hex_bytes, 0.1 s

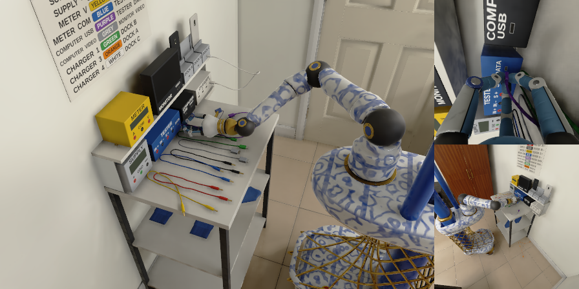R -164 887 1095, -93 20 32, 5 90 -43, 2, tips 0 -10 146, 7 6 145, -7 4 144. Base. Camera 1749, -3 67 74, 100 4 0

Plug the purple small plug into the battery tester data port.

7FF80682A8268467FAFF9800800800800800800800800800800800800
